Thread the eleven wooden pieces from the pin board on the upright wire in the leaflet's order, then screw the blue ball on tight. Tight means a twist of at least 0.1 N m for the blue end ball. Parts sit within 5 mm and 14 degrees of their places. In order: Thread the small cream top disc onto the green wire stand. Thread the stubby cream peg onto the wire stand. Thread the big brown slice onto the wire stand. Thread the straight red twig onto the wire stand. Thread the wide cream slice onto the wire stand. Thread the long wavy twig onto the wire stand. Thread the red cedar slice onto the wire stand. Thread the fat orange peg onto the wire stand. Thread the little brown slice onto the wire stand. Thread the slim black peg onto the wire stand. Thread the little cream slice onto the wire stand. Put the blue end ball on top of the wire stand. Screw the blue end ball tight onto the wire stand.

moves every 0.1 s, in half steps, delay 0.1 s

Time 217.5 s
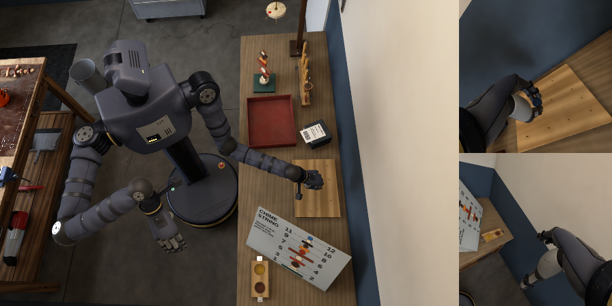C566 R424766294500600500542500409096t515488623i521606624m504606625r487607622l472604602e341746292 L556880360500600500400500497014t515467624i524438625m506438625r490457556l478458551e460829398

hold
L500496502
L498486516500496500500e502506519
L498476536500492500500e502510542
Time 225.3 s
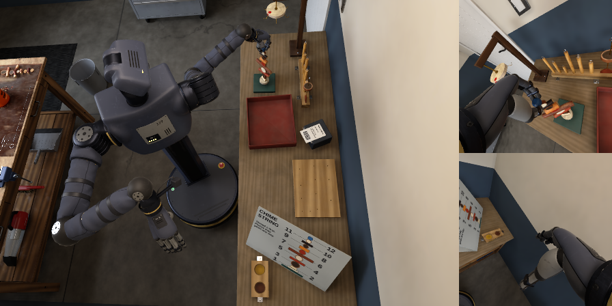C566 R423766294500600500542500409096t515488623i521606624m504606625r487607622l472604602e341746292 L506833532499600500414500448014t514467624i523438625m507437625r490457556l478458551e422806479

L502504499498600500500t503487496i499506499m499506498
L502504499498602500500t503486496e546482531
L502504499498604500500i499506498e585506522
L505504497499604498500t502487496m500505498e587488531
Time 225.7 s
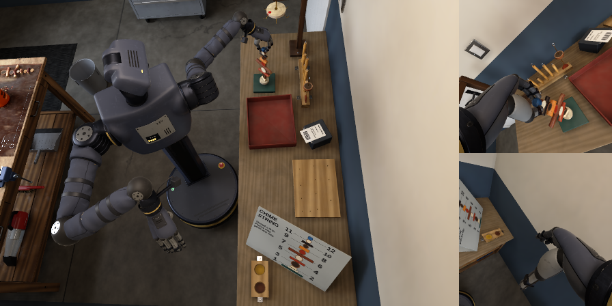C566 R423766294500600500542500409096t515488623i521606624m504606625r487607622l472604602e341746292 L506833532499600500403499522014t515467624i523438625m506438625r490457556l478458551e431802486

L505504495499602498500
L503504497500582500500t502487496i499504499m501503499
L503502497500556500500t502488496i500503499
L503502495500534500500t500495499i500501500m500501500
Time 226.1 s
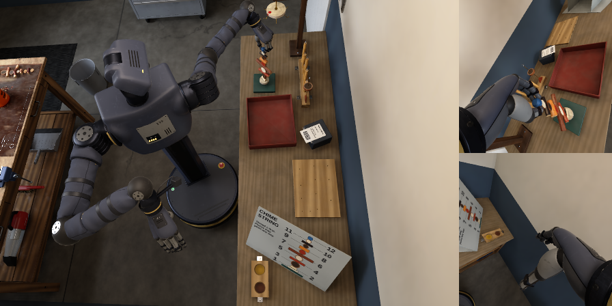C566 R423766294500600500542500409096t515488623i521606624m504606625r487607622l472604602e341746292 L506833532501600501433500574015t515468624i523439625m507439625r490457556l478458551e443793493

L503502495498518501500t500501500i500500499m499500500
L502502499t500502500i500498500m499498500
L503502503500502500500t500502500i500496500m500496500
L501500502500498498500t500502500i500495501m500495500
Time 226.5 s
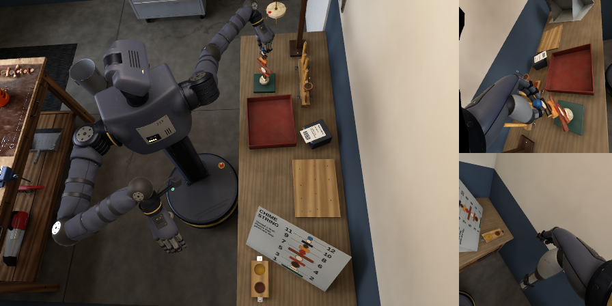C566 R424766294500600500542500409096t515488623i521606624m504606625r487607622l472604602e341746292 L507833532500600500439500579020t515472625i523437624m506437624r490457556l478458551e446791494

L500498502500492500500i500498500m500497500
L500500500500480500500
L500500500500468500500t500501500r500501502l500501501
L500500500500444500500i500498501m500499501r500502504l501502503e461540472
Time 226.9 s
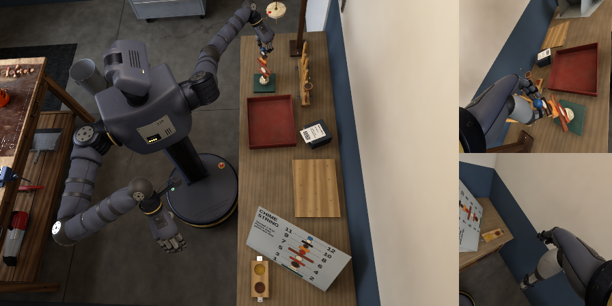C566 R424766294500600500542500409096t515488623i521606624m504606625r487607622l472604602e341746292 L507833532500600500428500569024t515474625i523435624m506434625r490457556l478459551e442794493

L498500500500418500500r500503505l501502506
L498500500500404500500i500498501r500501506
L498498500500402500500m500499500l500500502e456556444
L500500498500402500500r500499503l500500502
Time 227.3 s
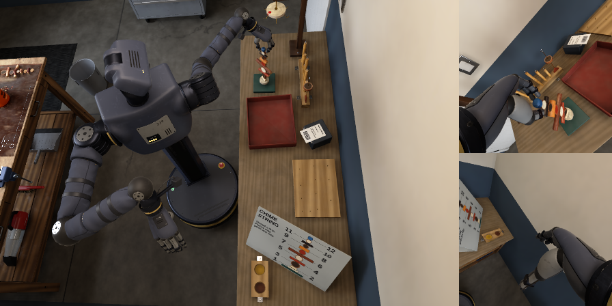C566 R423766294500600500542500409096t515488623i521606624m504606625r487607622l472604602e341746292 L506833533500600500400500508026t515474625i523433626m506433625r490459563l479461557e431806483

L502500499500402500500i500499500r500500502e484548447
L502500499500404500500l500500502
R500500500 L502500500500404500500r500501501e521542456
L500502500500402502500r500501501
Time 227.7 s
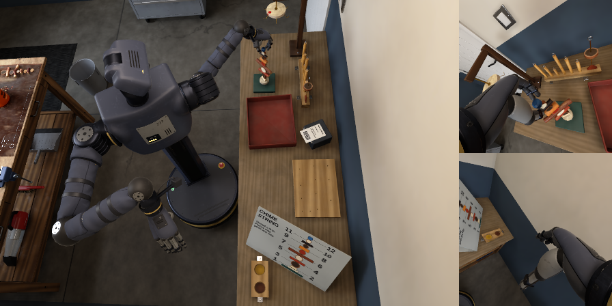C566 R423766294500600500542500409096t515488623i521606624m504606625r487607622l472604602e341746292 L507833532500600500422500438027t515474625i523432626m506432625r490459565l478461559e431816472

L500502500500402502500
L502500500500402502500
L502500500500404502500t500496500i500503500m501503500
L502502499500422502500t500494500i500506500m501505500
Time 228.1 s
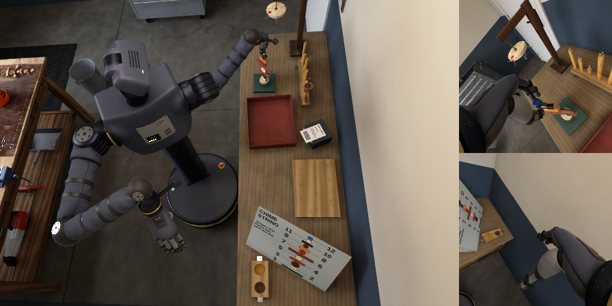C566 R423766294500600500542500409096t515488623i521606624m504606625r487607622l472604602e341746292 L507833532501600500485500401026t515473625i523432626m506433625r490460566l478461559e444821466

L502502499499446504500t500494500i500506500m500505500
L500502500499470504500t500497499i500502499m500502499
L500500500500486502500t501494498i500502499m500502499r500500499l501500499
Lt501489496i500504498m500505497r500500497l501500497
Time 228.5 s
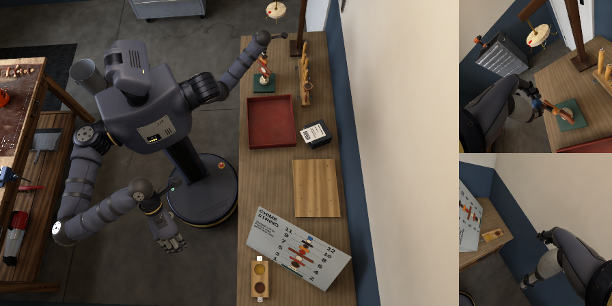C566 R424766294500600500542500409096t515488623i521606624m504606625r487607622l472604602e341746292 L507833532500600500513500401017t515469624i523438625m507436625r490460566l479461559e452822465

L500500500500506502500t501487496i499505499m499506498
L500500500500520500500i499505499m499506498r500500497l501500497
L500498502500532500500r500500497
L498500501500558500500t500490497r500500497l500500498
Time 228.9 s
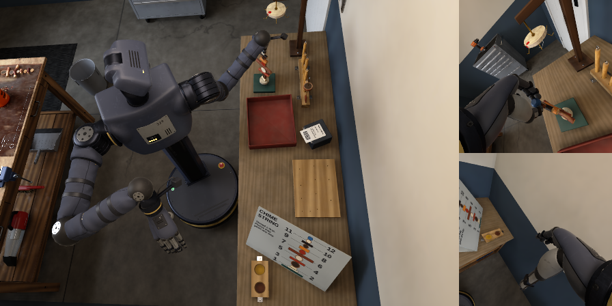C566 R424766294500600500542500409096t515488623i521606624m504606625r487607622l472604602e341746292 L507833532500600500499500400014t516468624i523439625m506437625r490460562l479461555e449822465

L498500501500584500500t500491498i500503499m500504499r500500497l500500498
L498500501498596500500t499490497r500499497l500500498
L500500502499598498500t499488497i500503499m500505498l500499498
L500500502500598498500t499487496i499504499m500506498r500499498
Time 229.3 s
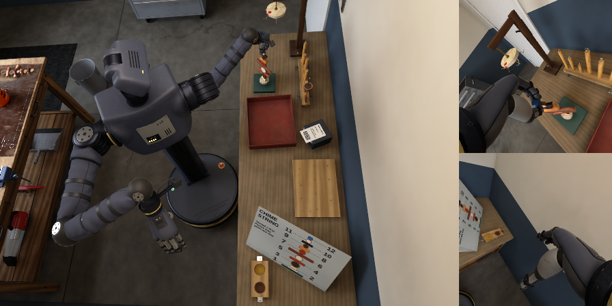C566 R423766293500600500542500409096t515488623i521606624m504606625r487607622l472604602e341746292 L507833532499600499436499423014t516468624i524440625m506438625r490460558l479460553e434817470

L500500502500598498500l500499499e464460539
L501500502499598498500r499499499l500499499
L501500504499598498500e501454549
L501500504499598498500
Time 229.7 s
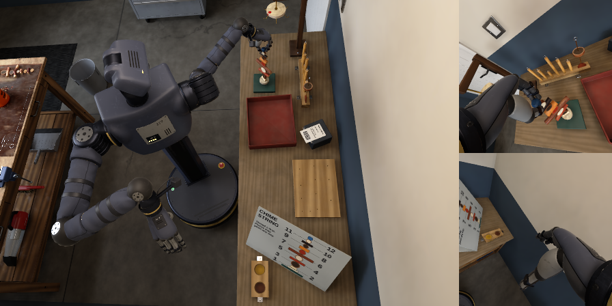C566 R423766293500600500542500409096t515488623i521606624m504606625r487607622l472604602e341746292 L506833532499600500401499487014t516468624i523440625m506438625r490459557l478459552e429808479

L503500503499600498500t498488496m500505498r500498499
L503500503500600498500e551444555
L503500503500598498500
L506500501498578500500
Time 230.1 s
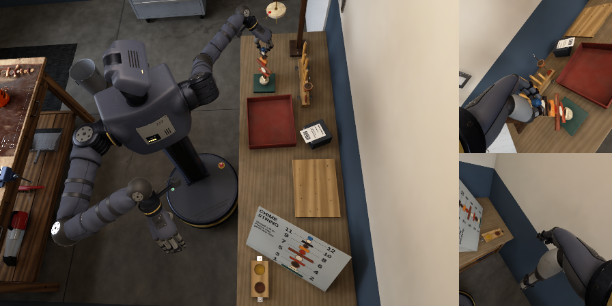C566 R423766294500600500542500409096t515488623i521606624m504606625r487607622l472604602e341746292 L506833532500600501419500558014t517468624i523440625m506438625r490457556l478459551e438796491

L506498501498554500500t497490497i500503499m500504498
L506498501500532500500t499496499i500501499m500502499
L504500501500516500500t500501500i500499500m500499500
L504500499500508500500t500502500i499498500m500498500
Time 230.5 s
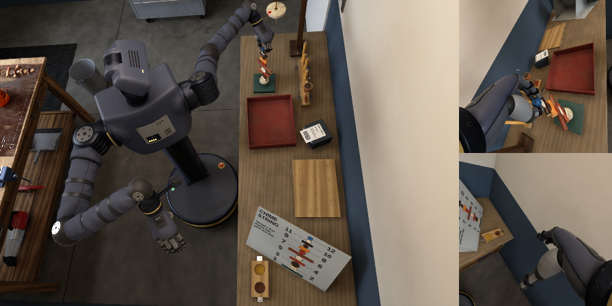C566 R423766294500600500542500409096t515488623i521606624m504606625r487607622l472604602e341746292 L506833532500600500438500578016t518469624i524439625m506437625r490457556l478459551e445790495

Lt499503500i499497500m500497500
Lt499503500i500496500m500496500
L502500500
Lt499502499
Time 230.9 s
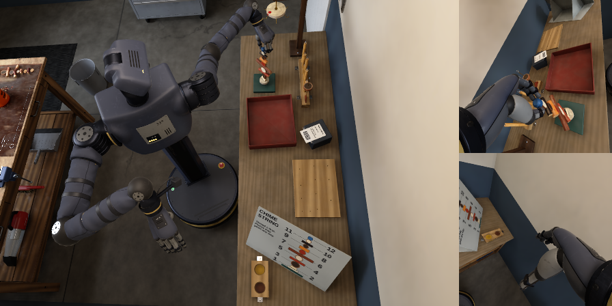C566 R424766294500600500542500409096t515488623i521606624m504606625r487607622l472604602e341746292 L507833532500600500439500579024t517473624i523435625m506433625r490457556l478459551e445790495

L498500500500498500500t499501500
L498500500500492500500i500499500r500502502l500501502
L498500500500480500500i500498500r500503504l501503503
L500500500500468500500t499500500m500499500r500502506l501502505
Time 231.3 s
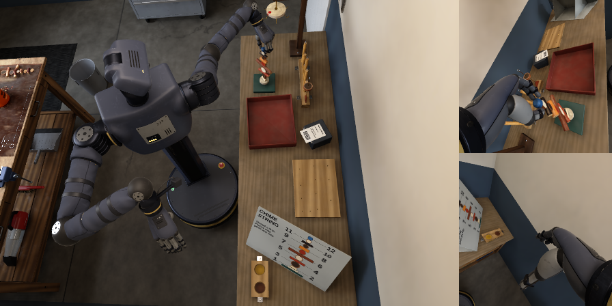C566 R423766294500600500542500409096t515488623i521606624m504606625r487607622l472604602e341746292 L507833532500600500433500574026t516474624i523433625m506433625r490459558l478460553e443791494

L500500500500444500500
L500500500500416500500e444556458
L498500500500404500500r500500502l500500502
L499498498500402500500r500500502e453554446
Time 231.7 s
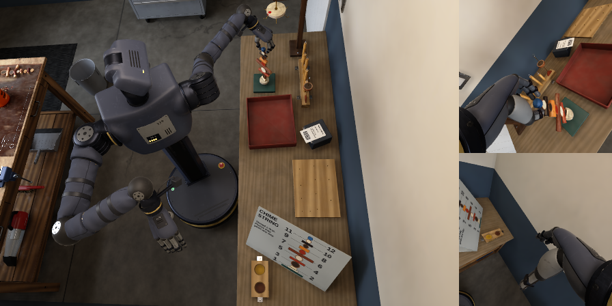C566 R423766294500600500542500409096t515488623i521606624m504606625r487607622l472604602e341746292 L507834533499600500403499526027t515474624i523432625m506432625r490460563l479461557e433802486

L500498498500402500500r500500502l500500502
L502500500500404500500r500500502e481546448
L502502500500404500500r500500502
L500502500500402500500e516544457
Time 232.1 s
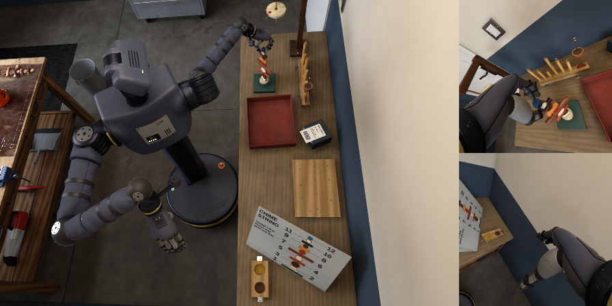C566 R423766294500600500542500409096t515488623i521606624m504606625r487607622l472604602e341746292 L507833532500600500411499454027t515474624i523432625m506432625r490460565l478461559e428812475

L500500498500402500500
L502500499500402502500
L502502500500402502500
L502502500500404502500t500498500i500501500m500502500
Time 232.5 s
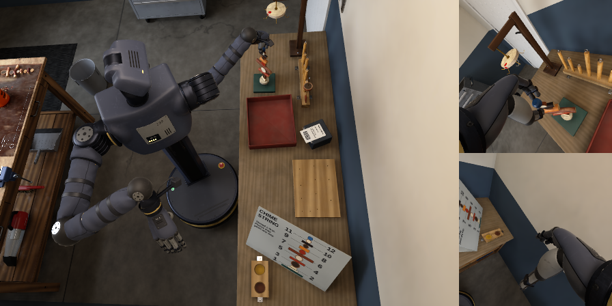C566 R423766293500600500542500409096t515488623i521606624m504606625r487607622l472604602e341746292 L507833532501600499467500406027t515474624i523432625m506432625r490460566l478461559e438820468

L502500500500422502500t500496500i500503500m500504500
L502500499499446504500i500503500
L500502498499470504500t499496500i500504500m501504500
L498500500500486502500i500504500m501503500
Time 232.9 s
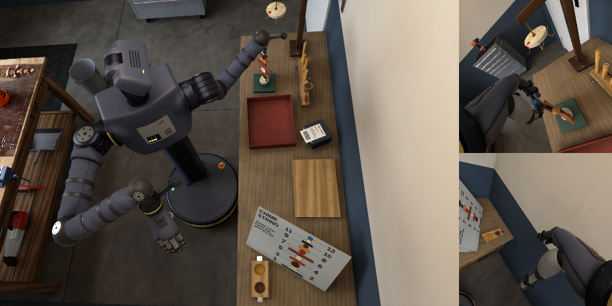C566 R424766294500600500542500409096t515488623i521606624m504606625r487607622l472604602e341746292 L507833532500600500511500401019t515470624i523436625m506436625r490460566l478461559e450821466

Lt500499500i500499500m501500500
L500500500500506502500t501494498i500500499m499502499r500500498l501500499
L500502500500520500500t501489497i500503499m499505498r500500497l501500497
L500500500500532500500t501488496i499505499m499506498r500500497
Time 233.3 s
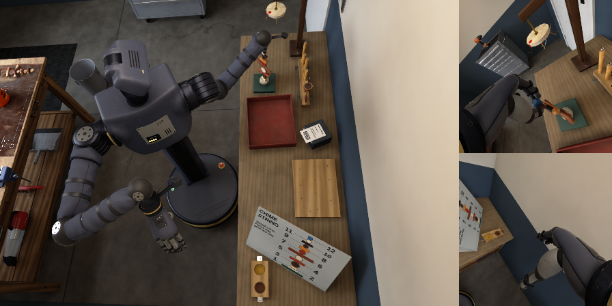C566 R424766294500600500542500409096t515488623i521606624m504606625r487607622l472604602e341746292 L507833532500600500506500400016t516468624i523438624m506437625r490460564l479461558e449821466

L500500502500558500500t500488496i499505499m500506498r500500497l501500497
L500500502498584500500m500507498r500500497
L500500502498594500500m500506498r500500497l500499498
L500500502500598498500r500500497l500500498
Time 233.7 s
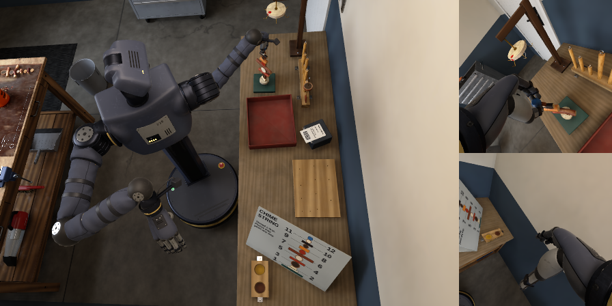C566 R423766293500600500542500409096t515488623i521606624m504606625r487607622l472604602e341746292 L507833532499600499452499412014t516468624i523439624m506438625r490460561l479461555e436818469

L500500502500598498500i500503499l500500498
L501500502499598498500r500499497l500499498e465460537
L501500502499598498500
L501500502499598498500e503454548
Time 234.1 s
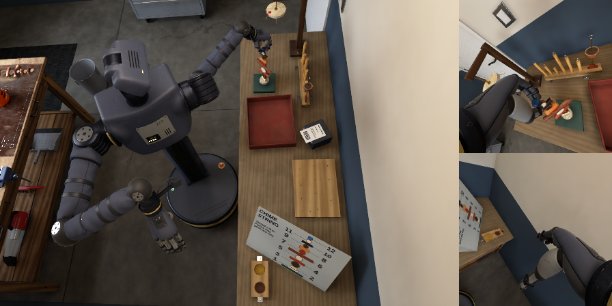C566 R423766293500600500542500409096t515488623i521606624m504606625r487607622l472604602e341746292 L506833532499600500405499469014t516468624i523439624m506438625r490459557l479460552e427809478

L503500503499600498500
L503500503500600498500t498488497m500505498r499499499l500499499e551460547
L504500501500598498500e568464543
L504500501498596500500
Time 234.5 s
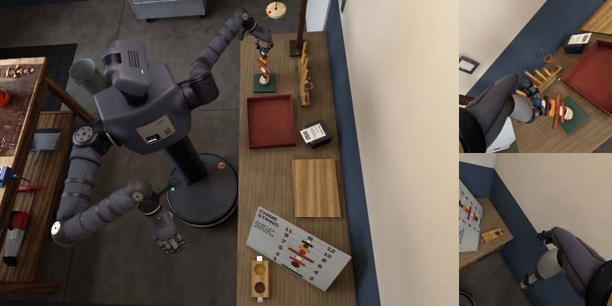C566 R423766293500600500542500409096t515488623i521606624m504606625r487607622l472604602e341746292 L506833532500600501409500542014t517468624i523439624m506438625r490458556l478459551e436800488

L504500501498578500500t496488496i499504499r500498499
L504498499498554500500t497490497i499503499m500504498r500499500
L504498499500534500500t499496499i500502500m500502500
L506500499500518500500t500501500i500499500m500499500r500501500
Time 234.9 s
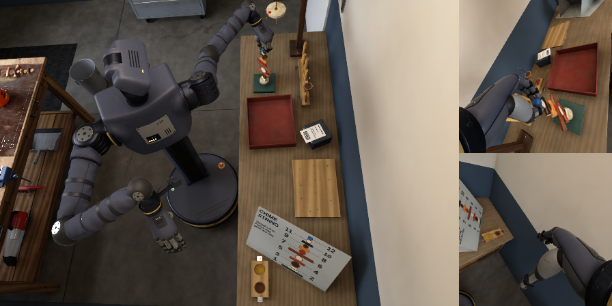C566 R423766294500600500542500409096t515488623i521606624m504606625r487607622l472604602e341746292 L506833533500600500436500577015t517468624i523438625m506438625r490457556l478459551e445792494

L504500499500508500500t500502500i500498500m500498500
Lt500503500i500497500m500497500
Lt500502500i500497500m500496500
Lt500502500i500499500
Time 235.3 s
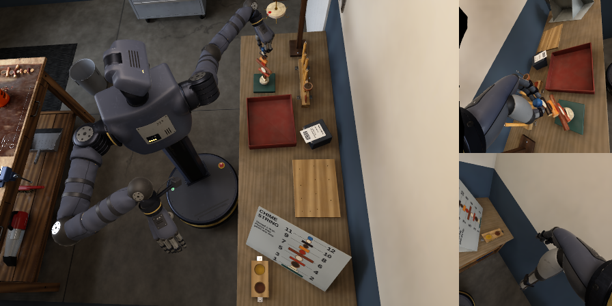C566 R423766294500600500542500409096t515488623i521606624m504606625r487607622l472604602e341746292 L507833532500600500439500579022t517472624i523435625m506435625r490458556l478459551e446791494

Lm500499500
Lm500499500r500500501l500500501
Lt499501500i500499500r500502503l500501501
L500498500t498501500i500498500m500499500r500501506l501502505
Lt498501500i500497501r500501504l501501504
Lt499501500
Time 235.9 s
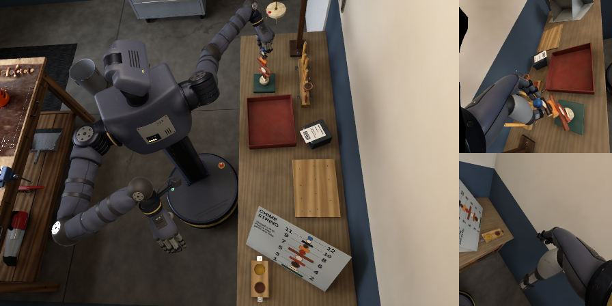C566 R423766294500600500542500409096t515488623i521606624m504606625r487607622l472604602e341746292 L507833532500600500439500579025t516473624i523434625m506433625r490460561l479460554e446791494

Lm500499500r500500502l500500502
L498500500
L498500500500498500500r500500502l500500502
L500500500500496500500r500500502l500500502
L500500500500488500500r500500502
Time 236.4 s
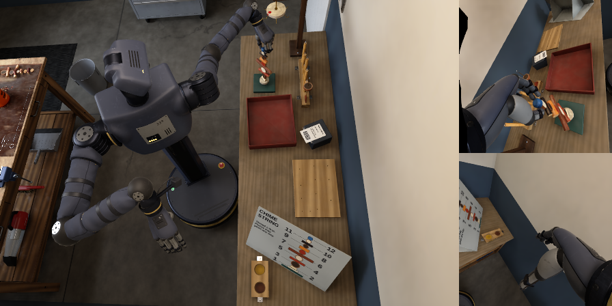C566 R423766294500600500542500409096t515488623i521606624m504606625r487607622l472604602e341746292 L507833532500600500438500579027t516474624i523432626m506432625r490460564l478460558e445791494

L500500500500474500500r500500502
L498500500500456500500l501500501
L498500500500430500500e455548465
L498500500500410500500
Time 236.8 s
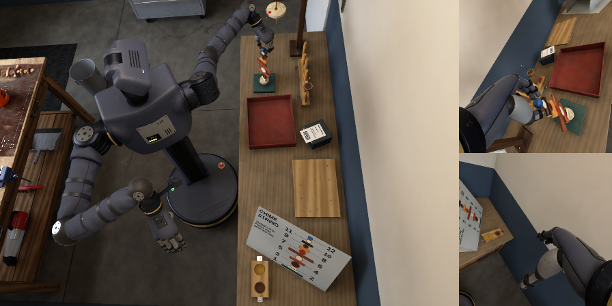C566 R424766294500600500542500409096t515488623i521606624m504606625r487607622l472604602e341746292 L507833533500600500419500559027t516474624i523432626m506432625r490460566l479460559e438798490

L500500500500402500500
L500500498500402500500l500501500e462554446
L500500498500404500500
L500500500500402500500e494548449
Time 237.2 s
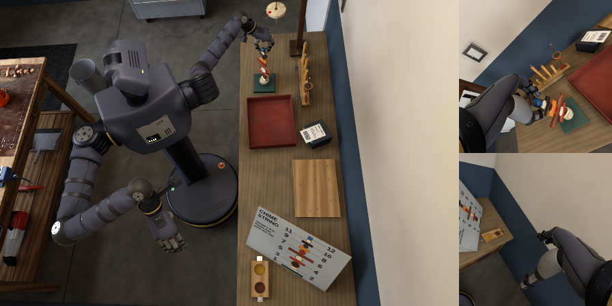C566 R423766294500600500542500409096t515488623i521606624m504606625r487607622l472604602e341746292 L506833532499600500401499489027t516474624i523432626m506432625r490460566l479461559e429809478

L502500500500402500500
L502500500500402500500
L500502500500402500500e548536462
L502502499500402502500
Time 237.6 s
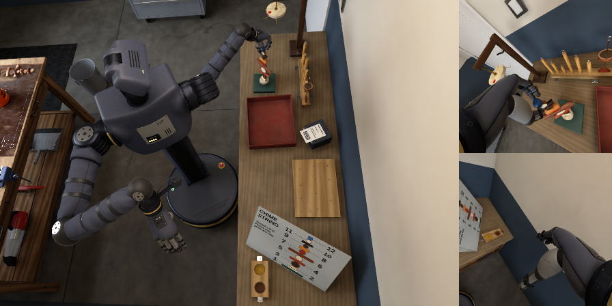C566 R423766294500600500542500409096t515488623i521606624m504606625r487607622l472604602e341746292 L506833533500600500435500424027t516474624i523432626m506432625r490460566l479461559e435819468

L502500499500402502500
L502500500500412502500t499495500i500506500m500504500
L502502500500436502500
L500502500500458502500i500505500m500504500
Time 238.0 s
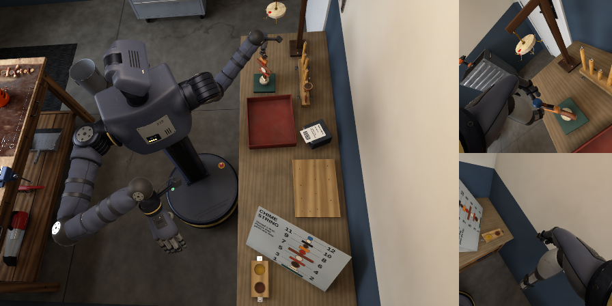C566 R424766294500600500542500409096t515488623i521606624m504606625r487607622l472604602e341746292 L507833533501600500498500400022t515472624i523435626m506434625r490460566l479461559e449822464

L500500500497478503500t500499500i500501500m501500500
L500500500498492501500t501495499i500502499m500501500r500500499
L500502500500500502500t501491497i499504498m500503498r500500497l501500498
L500500500500512502500t501495498i500502499m500501499
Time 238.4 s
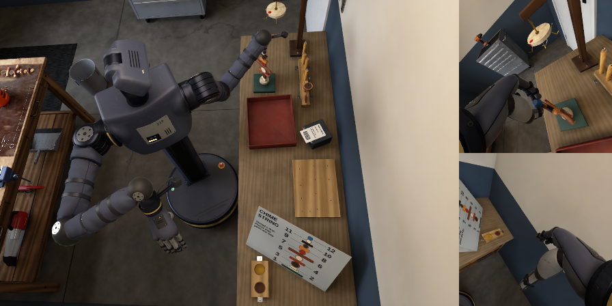C566 R423766294500600500542500409096t515488623i521606624m504606625r487607622l472604602e341746292 L506833532500600499513499401017t515470624i523438625m506436625r490460566l479461559e452822464

L500500500500526500500t501495499i500503500m500502500r500500497l501500497
L500500500500544500500t501493499i500505499m500502500r500500497
L498500501500572500500t500492498m500503499r500500497l500500497
L498500501500590498500t500491498m500504499r500500497
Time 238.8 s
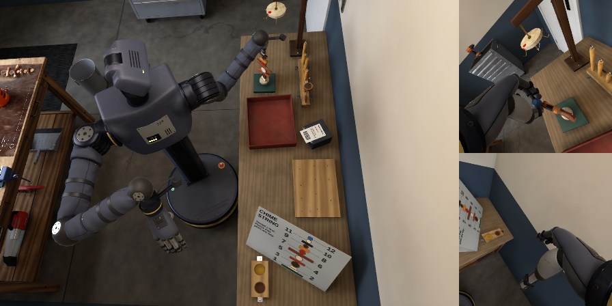C566 R424766294500600500542500409096t515488623i521606624m504606625r487607622l472604602e341746292 L507833532499600499486499401015t516469624i524440625m506437625r490460562l479461556e444821466

L498500501500596498500t500489497i499504499r500500497l500499498
L498500501499598498500t500488496i499505498m500505498r500499497l500499498
L500500502499598498500t500488496
L500500502500598498500l500499498e471458544
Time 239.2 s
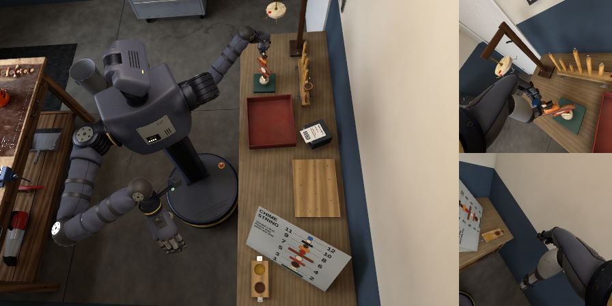C566 R423766293500600500542500409096t515488623i521606624m504606625r487607622l472604602e341746292 L506833532499600499423499436014t516468624i524440625m506437625r490460558l479460553e430814473

L499500504500598498500r500499499
L501500502499598498500e510452552
L501500502498600500500
L501500502500600498500t499488496r499499499l500499499
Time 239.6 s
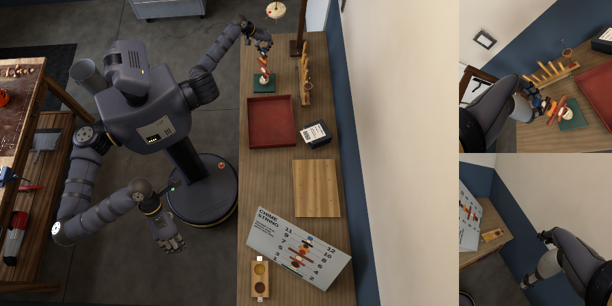C566 R423766293500600500542500409096t515488623i521606624m504606625r487607622l472604602e341746292 L506833532499600500400499506014t516468624i524440625m506438624r490459557l478459551e431804484

L501498502500598498500e557444553
L503498503498588500500
L504498501498566500500
L504498501500544500500t499493498i499503499m500503499r500499500
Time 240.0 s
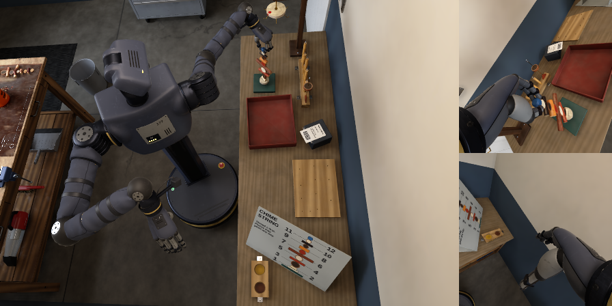C566 R423766294500600500542500409096t515488623i521606624m504606625r487607622l472604602e341746292 L506833532500600500427500568014t517468624i524440625m506437624r490458556l478458550e442793493

L504498501500524500500t500499500i500501500m500501500r500499500
L504498499500512500500t500501500i500499500m500499500r500501500
Lt499502500i500498500m500497500r500501500
L502500500t499503500i500496500m500496500
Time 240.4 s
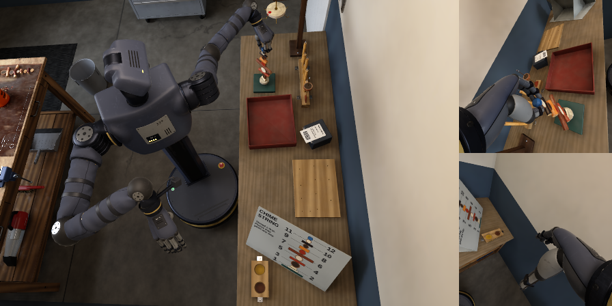C566 R423766294500600500542500409096t515488623i521606624m504606625r487607622l472604602e341746292 L506833532500600500439500579017t518470624i524439625m507437625r490458556l478458550e445790495

hold
Lm500499500
L498500500500498500500t499501500i500498500r500500503l500500502
L498500500500494500500t499502500i500498500m500499500r500501504l500501503
